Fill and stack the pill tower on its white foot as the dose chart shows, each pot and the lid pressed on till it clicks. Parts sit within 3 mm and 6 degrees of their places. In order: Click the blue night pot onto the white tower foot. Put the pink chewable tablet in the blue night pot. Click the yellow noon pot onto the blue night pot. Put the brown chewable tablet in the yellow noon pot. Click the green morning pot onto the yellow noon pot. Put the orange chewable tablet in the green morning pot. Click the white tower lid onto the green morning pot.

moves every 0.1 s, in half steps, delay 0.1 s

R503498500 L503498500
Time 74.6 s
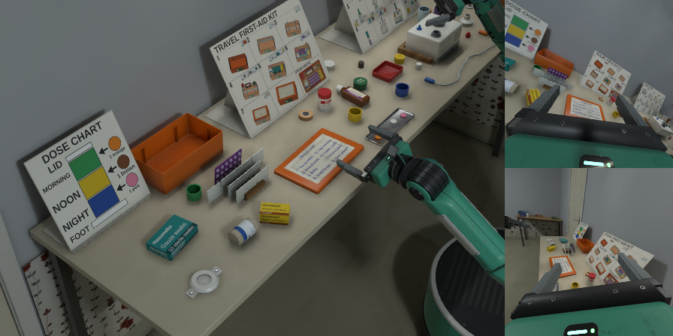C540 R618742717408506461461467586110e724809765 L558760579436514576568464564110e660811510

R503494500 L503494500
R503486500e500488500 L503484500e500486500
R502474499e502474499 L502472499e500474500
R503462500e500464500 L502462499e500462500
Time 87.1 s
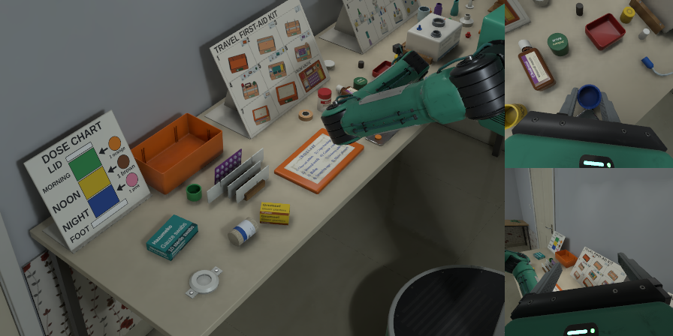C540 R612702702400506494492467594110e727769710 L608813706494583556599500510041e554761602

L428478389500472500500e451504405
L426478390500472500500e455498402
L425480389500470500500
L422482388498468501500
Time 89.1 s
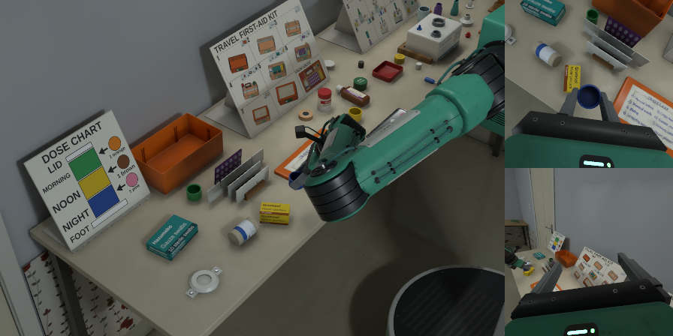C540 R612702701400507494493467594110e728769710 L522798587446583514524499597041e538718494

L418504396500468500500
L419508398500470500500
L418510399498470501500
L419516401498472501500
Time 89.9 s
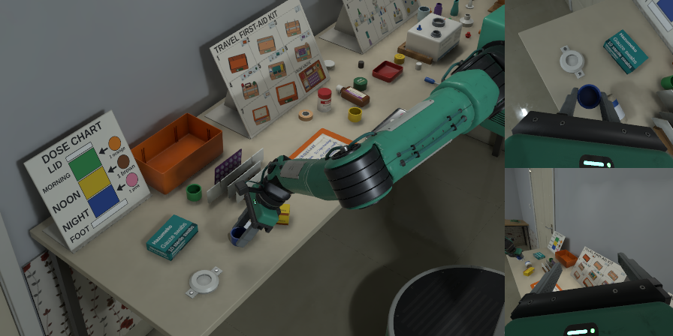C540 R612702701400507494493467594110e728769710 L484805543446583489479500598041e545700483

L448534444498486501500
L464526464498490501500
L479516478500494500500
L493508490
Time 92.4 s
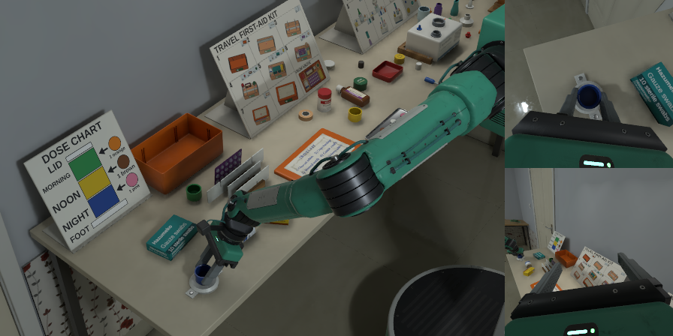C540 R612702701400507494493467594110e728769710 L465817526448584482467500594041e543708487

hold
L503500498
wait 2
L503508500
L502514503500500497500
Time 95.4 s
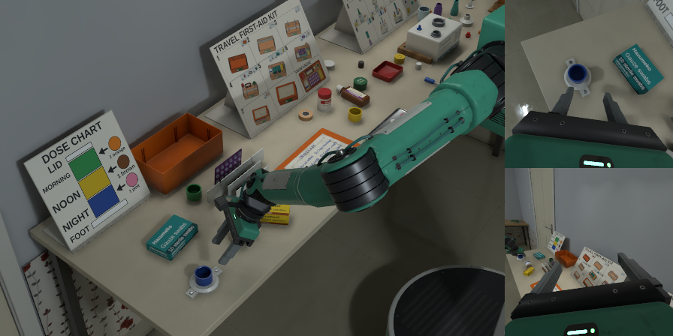C540 R612702701400507494493467594110e728769710 L477807540446583487477500597058e544703485

L588484602499530498500
L588488602500532497500
L590490605502534499500
L591492602500534500500
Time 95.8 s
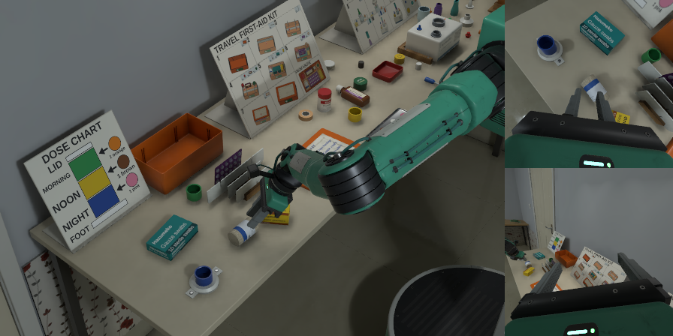C540 R612702701400507494493467594110e728769710 L496803563445584500500501600029e543706486

L591496602500536500500
L591498602500536500500
L592500604500536500500e479570550
L592500604500538497500
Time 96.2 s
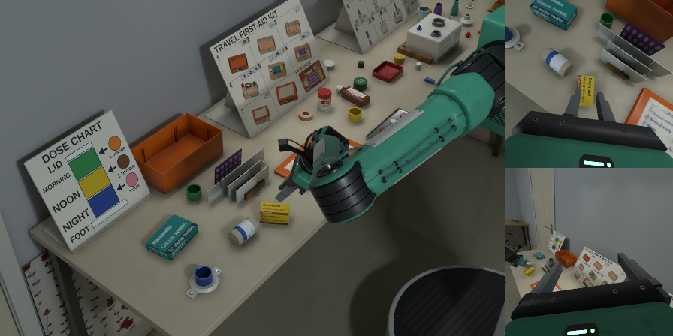C540 R612702701400507494493467594110e728769710 L516803585447584514527501596029e539719493

L591500602500538497500
L593504603500538500500
L593506603500540500500
L593506603502540499500
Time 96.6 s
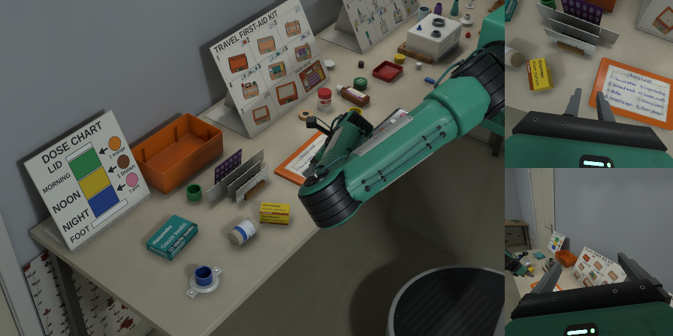C540 R612702701400507494493467594110e727769710 L536803608454584528553501585029e536735507

L594506600502538499500
L594508600500538500500
L592508601500538500500
L594510600499536498500
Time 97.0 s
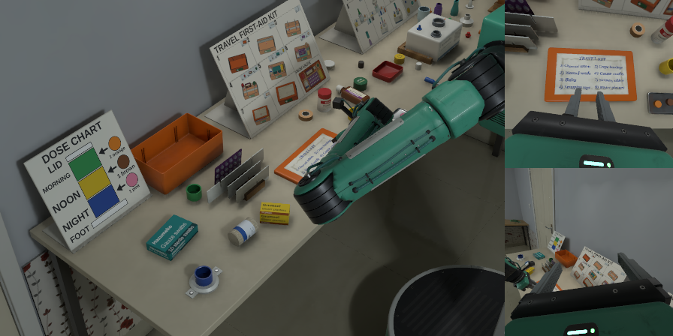C540 R612702702400507494493467594110e727769710 L557805631465585540576501565029e535751526

L594510597499536498500
L594512597502536499500
L593512598502534499500
L594514597500532497500
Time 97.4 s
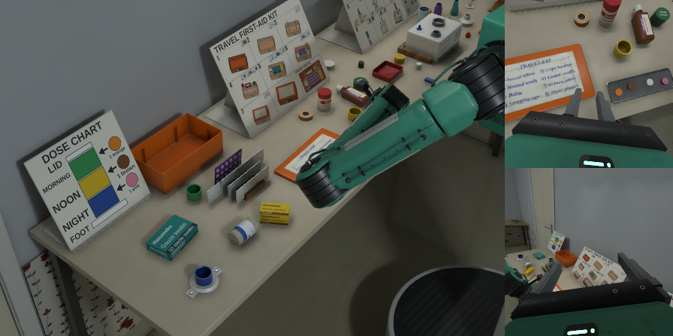C540 R612702702400507494493467594110e728769710 L577808654477585548591501542029e538762550

L593516596500532497500
L590516595500530500500
L591518592500528500500
L581516582502522499500
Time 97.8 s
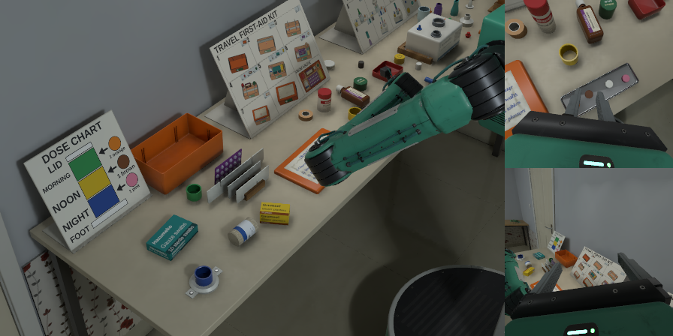C540 R612702702400507495493467594110e728769710 L595812673488585551598501522029e545767575

L565516567502518499500
L545512546502512499500
L530508528500508497500
L514504512
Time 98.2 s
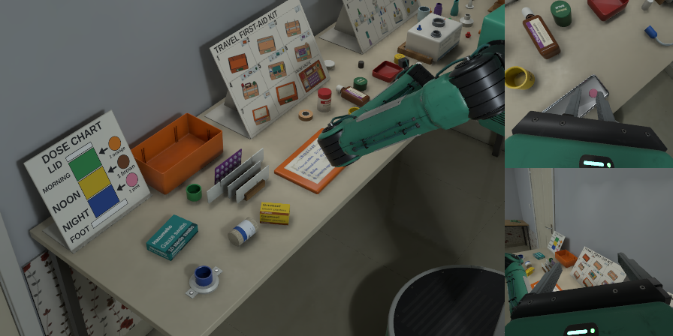C540 R613703702400506494493467594110e728769710 L612816691497585552600501505029e554768591

hold
L500498497
hold
hold
hold
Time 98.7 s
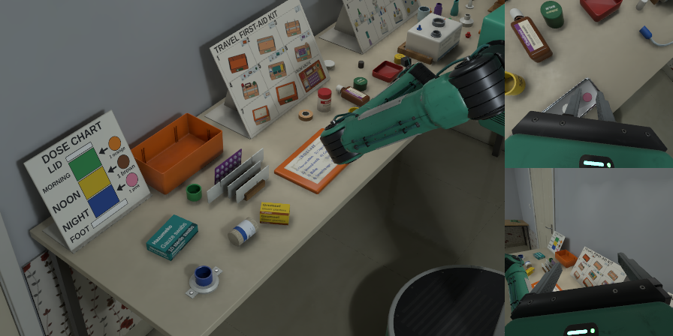C540 R613702702400506494493467594110e728769710 L614816693499585552600500503029e555768593

L498498497
L495500493
hold
hold
hold
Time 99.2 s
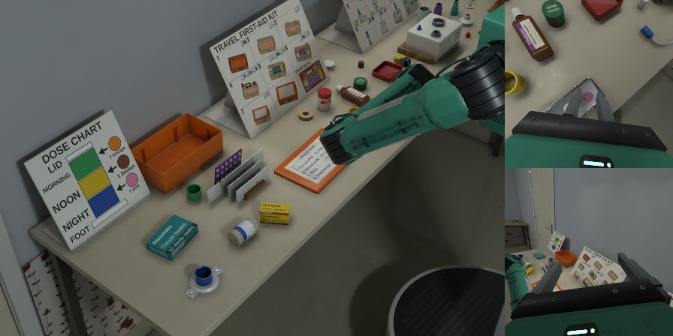C540 R612702702400506494493467594110e728769710 L614817693499585552600500503029e555768593

hold
hold
L500498497
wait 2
L500500497
L502504499
L502508499
L500510500
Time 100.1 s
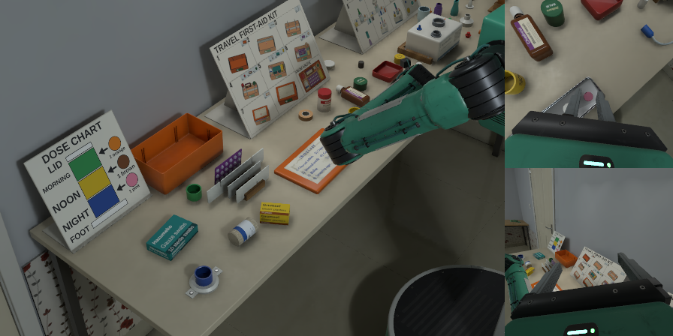C540 R612702702400506494493467594110e728769710 L614818693499585552600500503029e555768593

L500510500
L501510502
L500508500
L500508500
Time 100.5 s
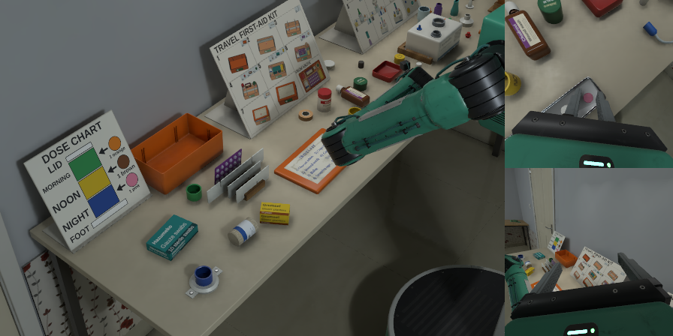C540 R612702702400506494493467594110e728769710 L614820694499585552600500503029e556769593

L500510500
L500508497
L500498497
hold
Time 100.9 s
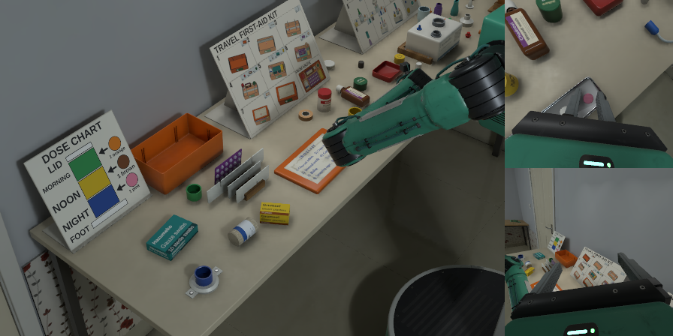C540 R613702702400506494493467594110e728769710 L614821694498585553600500503029e557769593

hold
hold
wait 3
L499496496500500500486
hold
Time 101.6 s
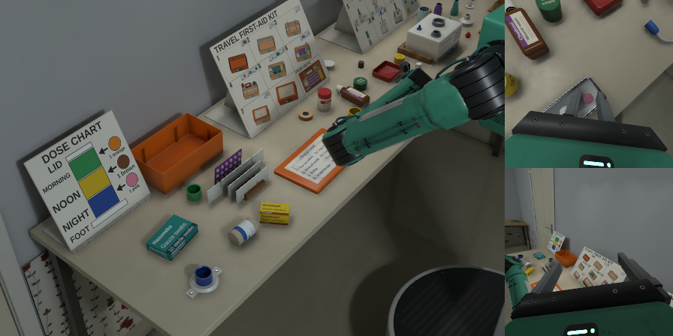C540 R613702702400506494493467594110e728769710 L614821694499585552600500503029e556769593

L499496498
hold
hold
L500498497500500500496
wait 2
L494480492
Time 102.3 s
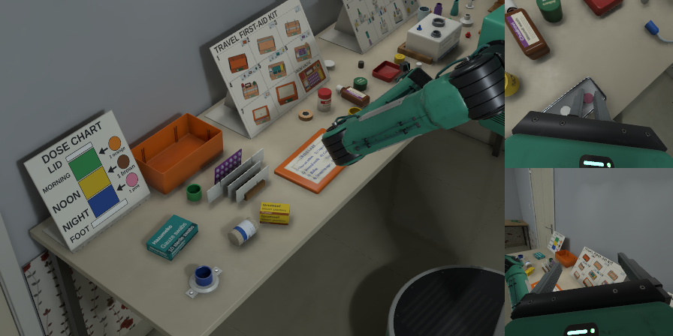C540 R612702702400506494493467594110e728769710 L614821694499585552600500503019e556769593

L483462480501498502500
L458454451501490502500
L435456426500482500500
L418464409500476500500
